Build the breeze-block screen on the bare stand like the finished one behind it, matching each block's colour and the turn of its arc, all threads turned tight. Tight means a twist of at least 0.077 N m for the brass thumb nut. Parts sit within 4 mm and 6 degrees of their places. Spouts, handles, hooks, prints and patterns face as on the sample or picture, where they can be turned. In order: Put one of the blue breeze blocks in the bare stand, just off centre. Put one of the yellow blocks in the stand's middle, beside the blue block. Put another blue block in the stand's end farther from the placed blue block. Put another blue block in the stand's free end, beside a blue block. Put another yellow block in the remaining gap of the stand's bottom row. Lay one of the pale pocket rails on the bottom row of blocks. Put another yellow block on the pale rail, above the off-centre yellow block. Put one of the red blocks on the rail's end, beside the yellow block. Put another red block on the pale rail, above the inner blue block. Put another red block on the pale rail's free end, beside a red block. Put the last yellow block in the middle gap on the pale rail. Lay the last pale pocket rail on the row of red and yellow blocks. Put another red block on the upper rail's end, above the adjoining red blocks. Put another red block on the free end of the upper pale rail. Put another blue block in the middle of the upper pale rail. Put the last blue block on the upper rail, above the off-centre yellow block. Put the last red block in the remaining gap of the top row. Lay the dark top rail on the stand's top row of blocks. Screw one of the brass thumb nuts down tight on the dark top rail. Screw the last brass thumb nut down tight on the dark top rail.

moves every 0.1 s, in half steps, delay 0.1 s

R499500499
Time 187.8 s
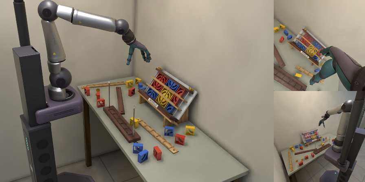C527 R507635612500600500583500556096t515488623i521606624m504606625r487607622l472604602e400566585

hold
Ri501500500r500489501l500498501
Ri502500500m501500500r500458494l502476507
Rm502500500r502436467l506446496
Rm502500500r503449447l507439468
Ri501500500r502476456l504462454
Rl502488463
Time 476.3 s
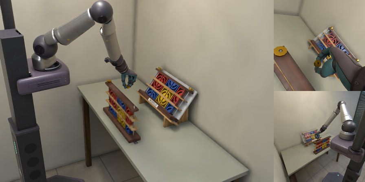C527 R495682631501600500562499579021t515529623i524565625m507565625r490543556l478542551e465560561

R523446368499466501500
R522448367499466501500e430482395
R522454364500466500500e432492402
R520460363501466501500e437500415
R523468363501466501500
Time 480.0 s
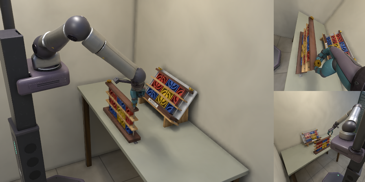C527 R505679571500600500504500600022t515528624i524565625m506565625r490543556l478542551e446569520

Rt502521493
Ri498491497
hold
hold
R499496499
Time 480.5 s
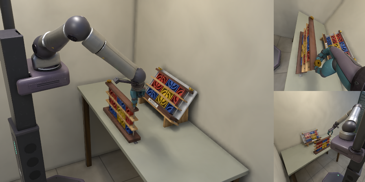C527 R505679571500600500504500600021t515529624i524565625m506565625r490543556l478542551e447569520

R499490499
R499490499
Rt501516495i499492498
R497498500t501513496i499493498m500493497
R497502500
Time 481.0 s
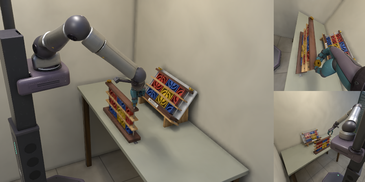C527 R505678571500600500504500600021t515529624i524566625m506565625r490543556l478542551e446568520

R499506501
R499508501
hold
R497504500
hold
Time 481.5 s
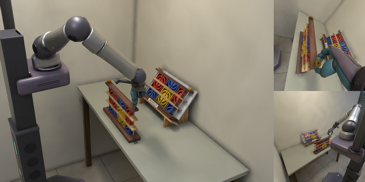C527 R506679571500600500504500600022t515528624i524565625m507565625r490543556l478542551e447569520

hold
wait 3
R496502502
R496504502
R497508500
R497506500500502500500
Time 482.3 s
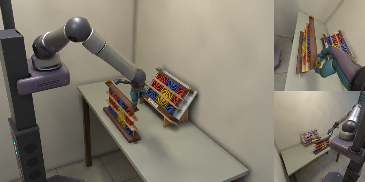C527 R505680571500600500504500600022t515528624i524565625m507565625r490543556l478542551e447569520

R497504500500512500500
R497502500500530500500
R497498500500558500500t501515496m499492497
R497498500500584500500t501514497i499494499m499493498
R497498500500608500500
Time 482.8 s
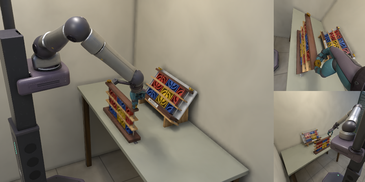C527 R505681571500600500518500598022t515528624i524565625m506565625r490543556l478542551e445568519

R497498500500624500500t501514496
R496500502500634500500t501516495
R497500500499636499500t501518494i499493498m500492497
R497500500499638499500t502520493i499492497m500491496e528472549
R497500500499636499500t502521493i499491497m500490496
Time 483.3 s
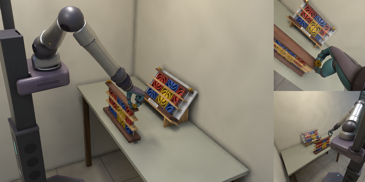C527 R505681571499600501587500550022t514528624i524565625m506565625r490543556l478542551e441559522

R497500500499636499500e559498566
R497498500497636500500e570508575
R496500502497638500500
R497500500499638501500e572530572
R496500502499636501500
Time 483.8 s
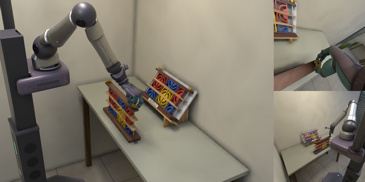C527 R505681571501600501589500455021t515528624i524564625m506565625r490543556l478542551e452558535

R496500502499636501500e560548553
R496500502499636501500
R496500502499636501500
R496500502500636503500
R496500502501636501500e535560509
